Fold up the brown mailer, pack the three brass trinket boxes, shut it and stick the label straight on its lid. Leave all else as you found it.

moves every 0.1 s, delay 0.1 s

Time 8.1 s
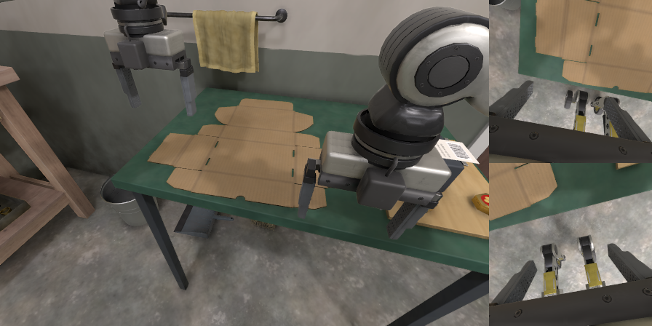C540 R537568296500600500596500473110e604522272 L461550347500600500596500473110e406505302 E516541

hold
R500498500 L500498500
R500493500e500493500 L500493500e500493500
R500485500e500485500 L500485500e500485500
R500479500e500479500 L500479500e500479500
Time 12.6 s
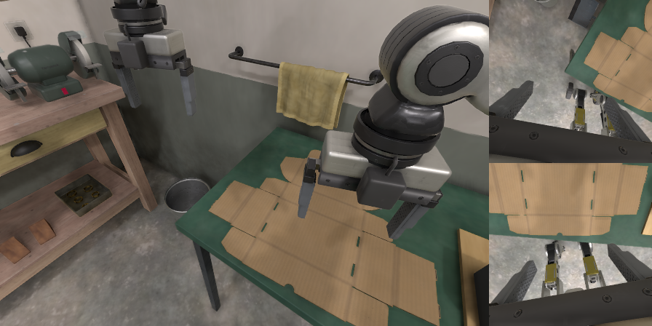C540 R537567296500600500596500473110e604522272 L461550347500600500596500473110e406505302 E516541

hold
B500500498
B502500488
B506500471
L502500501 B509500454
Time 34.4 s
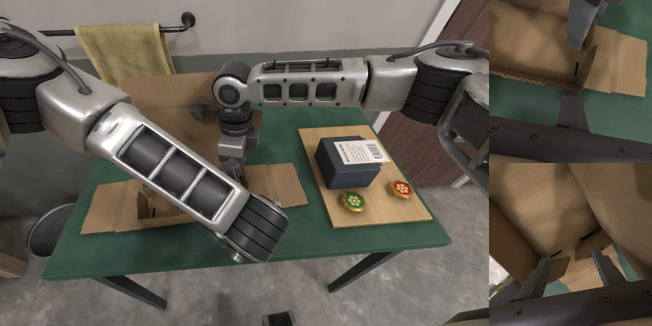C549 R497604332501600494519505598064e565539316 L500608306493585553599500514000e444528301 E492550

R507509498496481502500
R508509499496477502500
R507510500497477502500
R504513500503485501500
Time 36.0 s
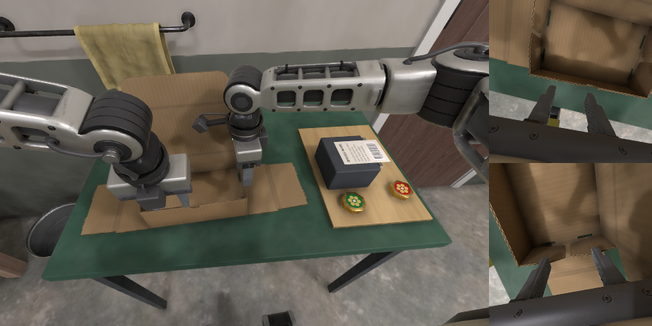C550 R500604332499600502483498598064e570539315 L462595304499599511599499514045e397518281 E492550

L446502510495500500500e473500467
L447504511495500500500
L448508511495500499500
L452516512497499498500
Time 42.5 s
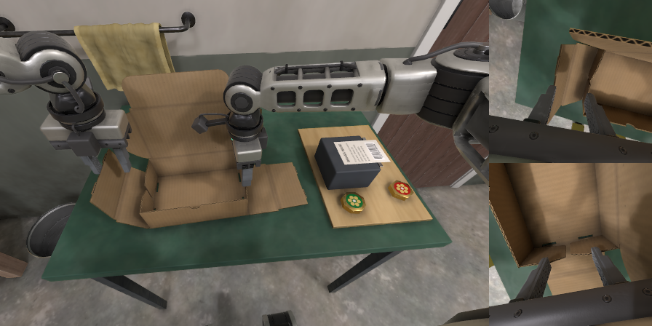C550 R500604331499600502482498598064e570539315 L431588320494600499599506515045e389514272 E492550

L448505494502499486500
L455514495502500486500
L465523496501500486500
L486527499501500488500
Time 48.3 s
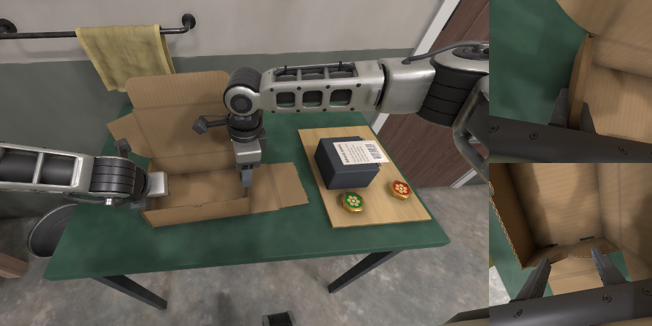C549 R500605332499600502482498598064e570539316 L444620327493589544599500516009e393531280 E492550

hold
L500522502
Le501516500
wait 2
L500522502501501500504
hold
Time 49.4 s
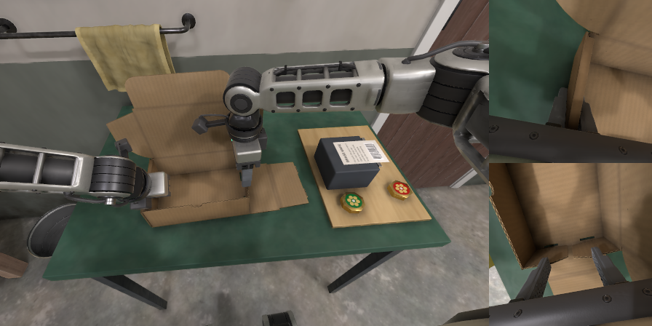C549 R500605332499600502482498598064e570539316 L444620327493590544599500515013e392532279 E492550

R504491499498503499481 L500509502500500500500
R509484501499515500500 L501508502
R515482504500529500500 L500507502
R521489504500539500500 L498507501501500500497
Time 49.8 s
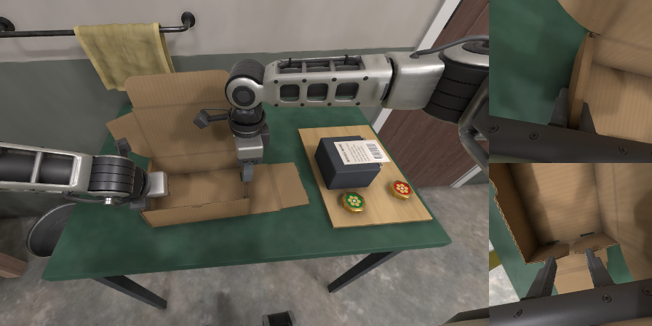C550 R502601331500600501492499600045e572537314 L444620326493590543599500515009e393531278 E492550

R523495504499543500500e521496494 L496507501
R524498504499545500500e522496493 L492507500
R524500504499546500500 L488507500
R525506504499544501500 L487507499
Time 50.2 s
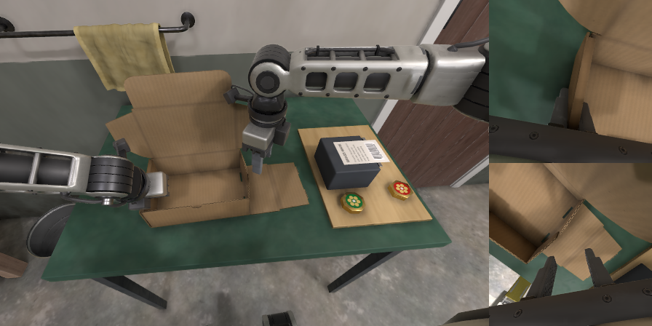C550 R512597332500600500551500586045e581535312 L443620326494590543599500515009e391531278 E492550

R527514505499541501500 L489507499
R529527505498538503500
R529537505498534504500
R525536504499527503500e519513486 L495507500
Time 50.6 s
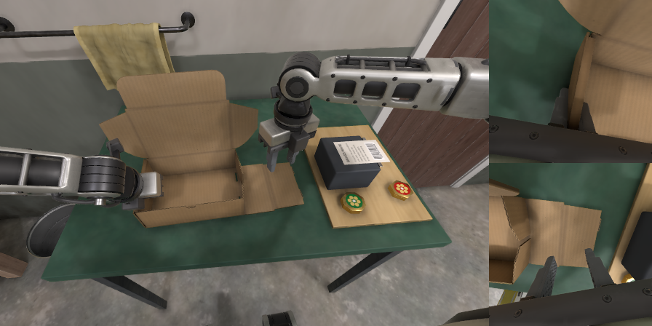C550 R524603334497600499592503540045e591539307 L441620325494590543599499515009e390531276 E492550

R518527504499520502500
R509515503500511501500
R503506501
R500501500500500500500
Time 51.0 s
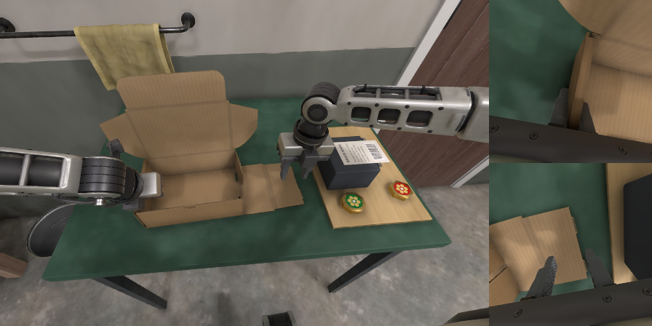C550 R532614335493600499599507510045e597543302 L441620326494590543599500515009e390531276 E492550

hold
R499502501
R499511502
R499520503
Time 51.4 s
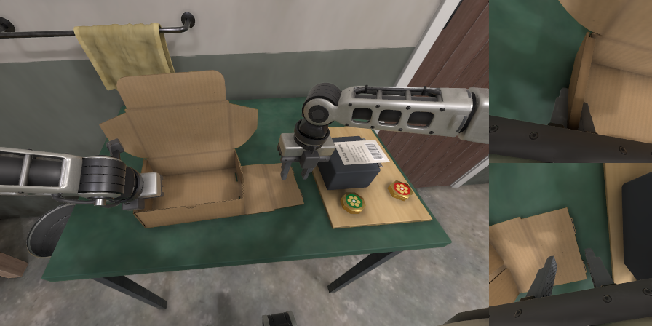C550 R532615335493600500599507510045e597543302 L441620326494590543599499515009e390531276 E492550

R499519502
R497512501
R493506499
R490502499
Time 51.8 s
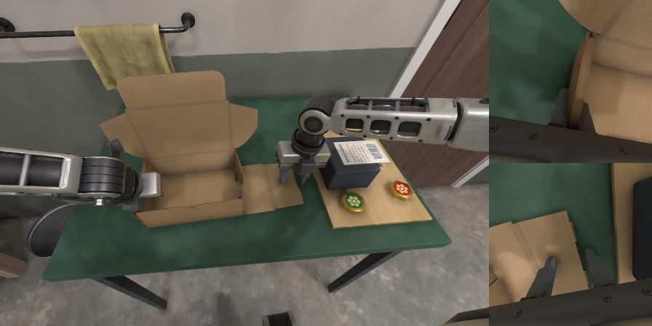C550 R532622336493600499599507510045e596547302 L441620325494590543599500515009e390531276 E492550

R491500499
R495498500499500501500
R497495500492500500500
R497492500485500499500
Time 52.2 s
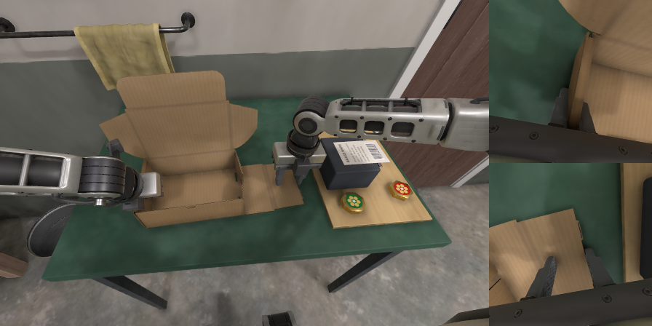C550 R530621336494600499599506510045e594547303 L441620325494590543599500515009e390531276 E492550

R496492500482499499500
R496492499482498499500
R495492498489494499500
R495492498497491500500
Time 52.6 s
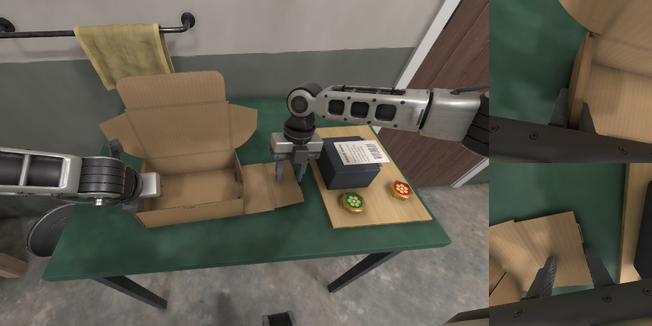C550 R529618335496597475599506510045e587547307 L440620325494590543599500515009e390531276 E492550

R493490498507493502500e505492500
R491488499514497503500e514489496
R489487499518499504500e518489493
R488488498517500508500
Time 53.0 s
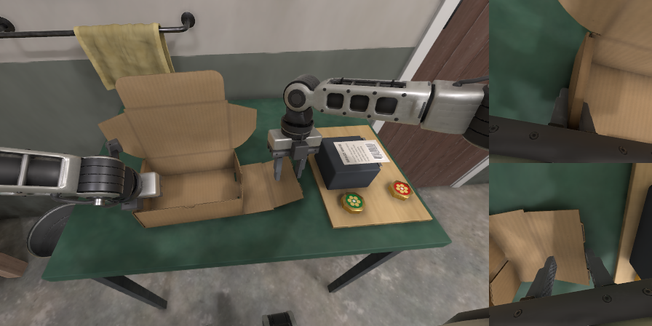C550 R528614335498598482598506519045e588544307 L440620325493590543599500515009e390531276 E492550

R486486498507503521500
R486485498498505532500
R489492499496504522500
R491502499499501507460
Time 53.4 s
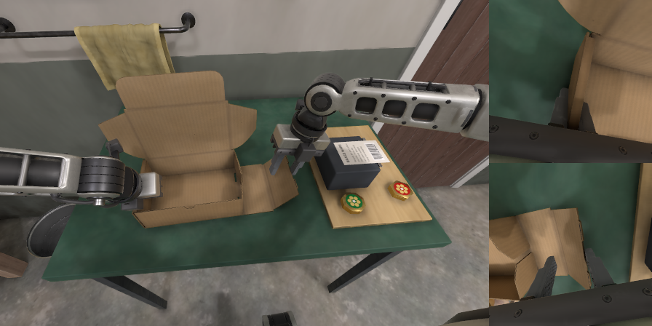C550 R524608334471596496594529516045e600544300 L440620325493590543599500515009e390531276 E492550

R492504499500500500460
R495503499499500500460
R498502499499500500489
hold
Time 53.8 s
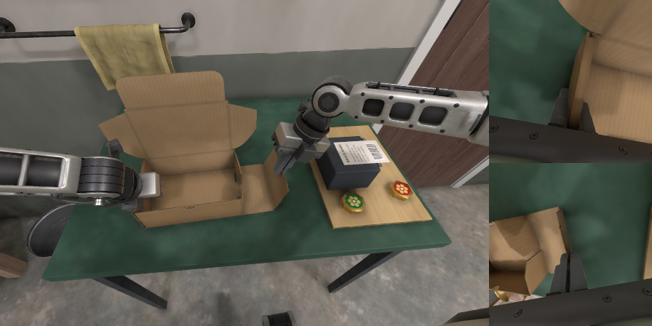C550 R521608334466594495593534514002e600545300 L440620326493590543599500515009e390531276 E492550

hold
R495496499500499494500
R492490498501499489500
R488486498502499486500
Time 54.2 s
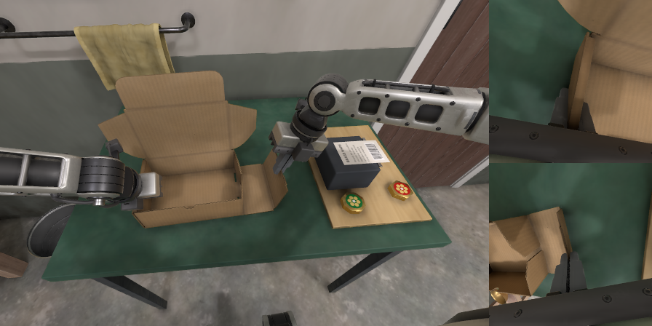C550 R520607334472596496595528514002e599544301 L440620325493590543599500515009e390531276 E492550

R486485498502499485500e470486521
R484485497502499484500e466485521
R482485497502500485500e464485519
R480484497501500487500
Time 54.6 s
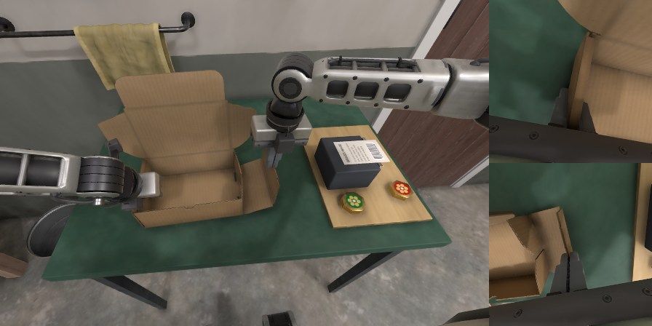C550 R516600333496600500599504515002e587538309 L440620325493590543599500515009e390531276 E492550

R478483496501499489500
R474485496501499491500
R471488495501499491500
R469492495501500491500
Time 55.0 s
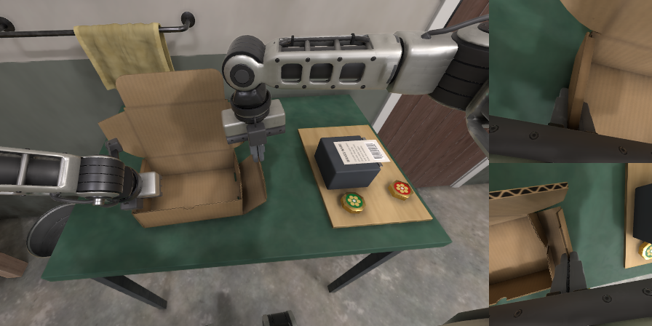C550 R507592332515599503598484515002e571532315 L440620326493590543599500515009e389531276 E492550

R470496495501500491500
R474500496500499492500
R480503497500499495540
R494502499499500501540
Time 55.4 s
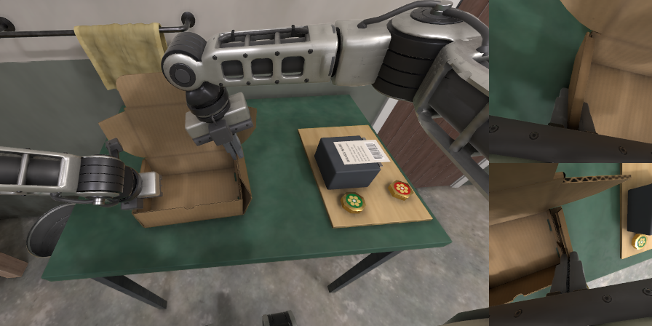C550 R496589331532595505594468514002e551529317 L440620326493590543599500515009e390531276 E492550

R508499501499500507534
R521497504498500513500
R529499505497500517500e559500497
R539499507497500518500
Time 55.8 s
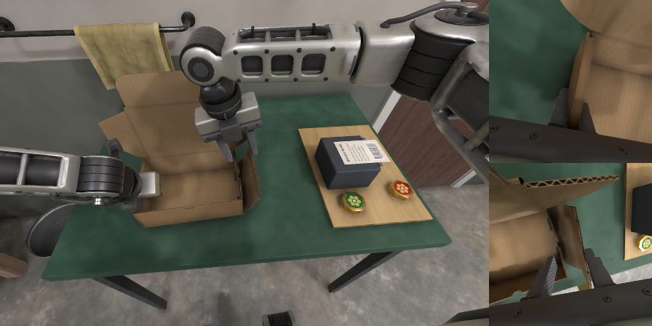C550 R501589331520598503597480515045e558530317 L440620326493590543599500515009e390531276 E492550

R547498508497500518500
R552501509497500516500
R552505509498500514500
R545513507498500514500
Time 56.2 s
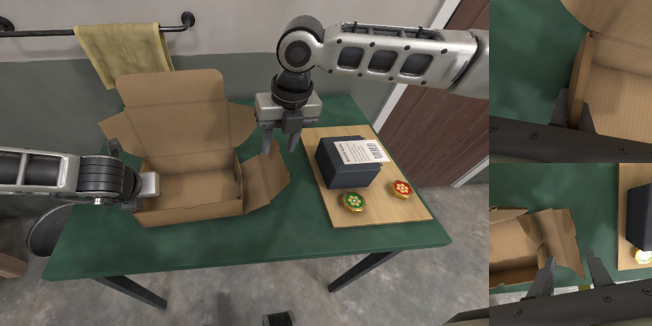C550 R522589334494600499599506515045e588532309 L440620325493590543599500515009e390531275 E492550

R534521506497500513500
R514527503497500512500
R493527500498500512500
R476520497498500512500e498510500
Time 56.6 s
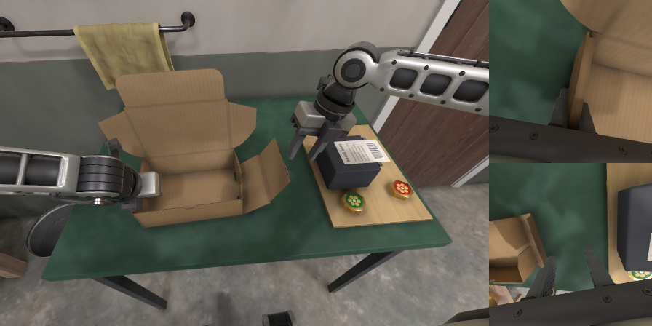C550 R532598336474597496595526515045e605538297 L440620325493590543599500515009e390531275 E492550

R466512496498500513500
R461506494498500513500
R460503491498500513500
R459501488498500512500 L498507500
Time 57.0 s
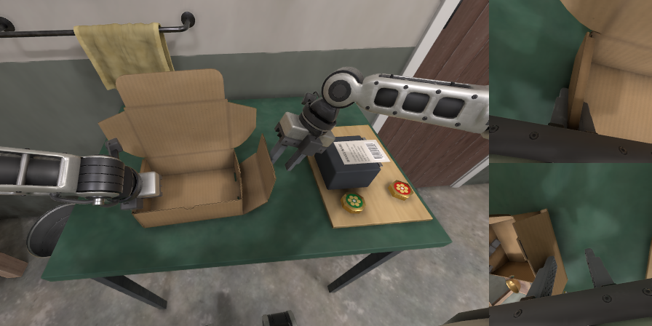C550 R518602333456590493589544514045e603543298 L440620326493590543599500515009e390531276 E492550

R460500487498500510500
R464503487499500505500
R468506489500500500500
R473508491501500492500e472498518
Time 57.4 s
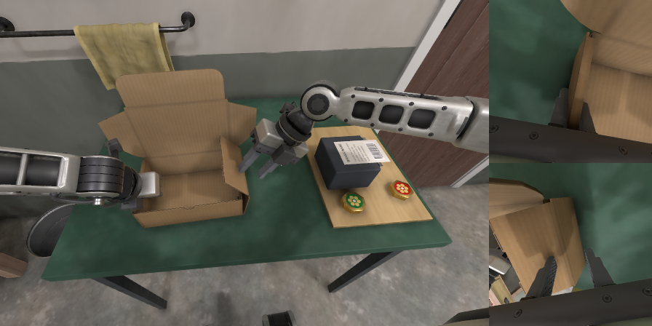C550 R502602328446584492583555513045e597548301 L440620325493590543599500515009e390531275 E492550

R478508495502500485500e466490522
R483507497504500482500
R491511500507500481500
R497516504511501481500
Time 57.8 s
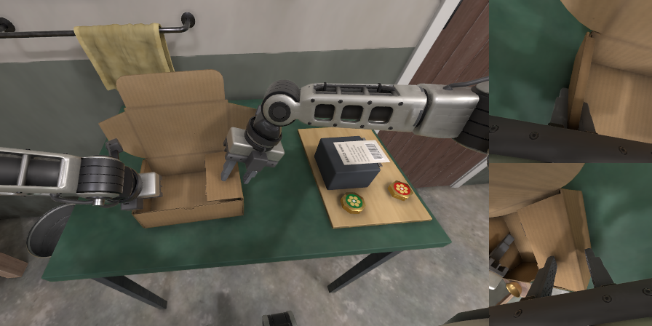C550 R494605326464593496592536514045e585546309 L440620325494590543599500515009e390531276 E492550

R498519508515502482500
R499520511518503482500
R500520513519504482500
R502517514519505484500
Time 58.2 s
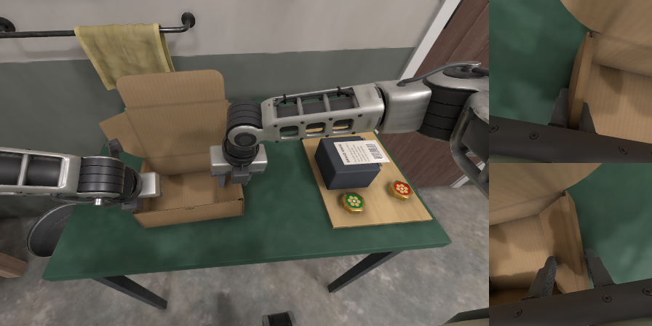C550 R493613329490598519598507516045e571544314 L440620326493590543599500515009e390531276 E492550

R505514515518505486487
R508509513515504490500
R508506510512503494483
R510506509509503496500
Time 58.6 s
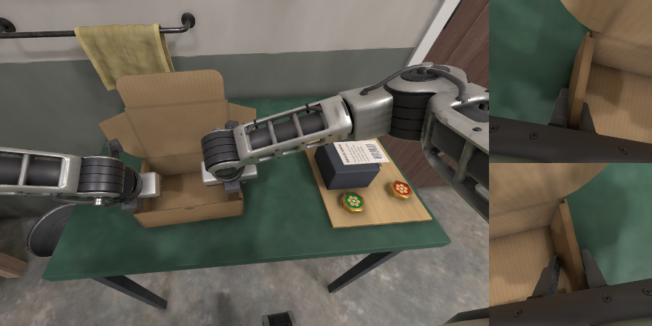C549 R495616333505591541599489511028e560545315 L440620326493590543599500515009e390531276 E492550

R507507506506503497490
R507506505503501500491e504499500
R506505504502500503493
R504504504502499504500
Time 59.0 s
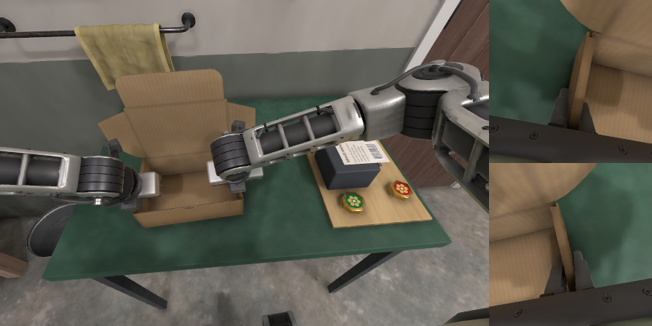C550 R496616334499590544599494513011e564544315 L440620326493590543599500516009e390531276 E492550

R503502504501499503500
R503502504501500501500
R503502504501500501497
hold
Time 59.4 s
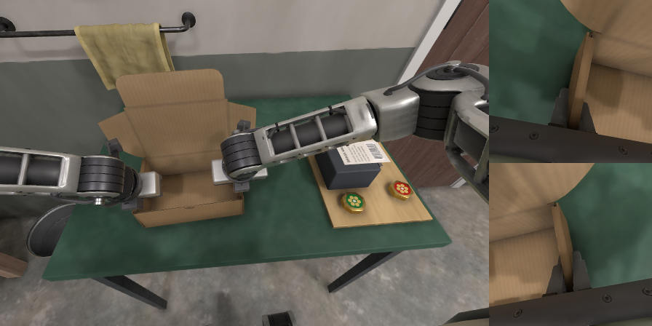C550 R496616334493590544599500515008e568544314 L440620326493590543599500516009e390531276 E492550

hold
R502507503
R500511503
R500516503
R500520503501500501505
R501524503
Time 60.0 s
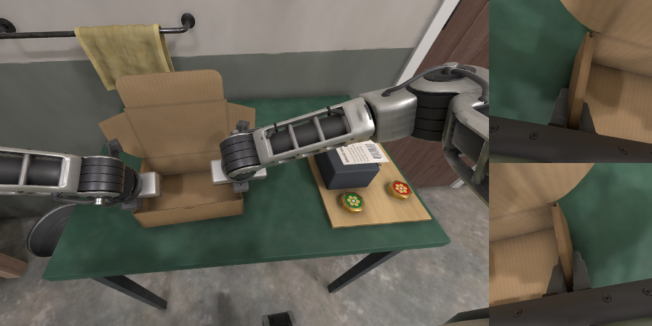C549 R496616335493590544599500516010e567544315 L440620326493590543599500516009e390531276 E492550

R499520504
R501514503502501500500
R501517503
R501517503501501500497
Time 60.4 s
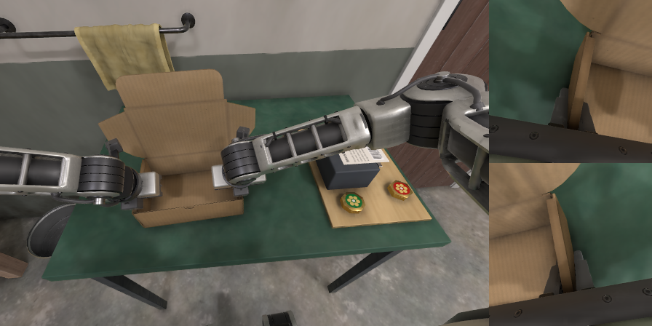C549 R495620335493590544599500516013e567547314 L440620326493590543599500516009e390531276 E492550

hold
hold
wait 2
R501509502501500500500e499501500 L500504501500501500500
R501502501500500500521e500496501 L500501501500500500523
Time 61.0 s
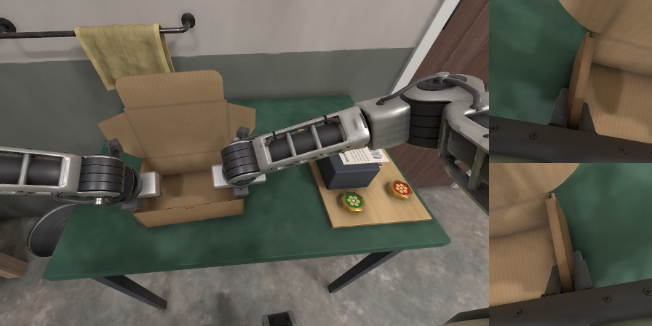C549 R495620335493590543599500515011e567547314 L440620326493590543599500516009e390531276 E492550

R500500501 L500500501
hold
hold
R500500501 L500500501
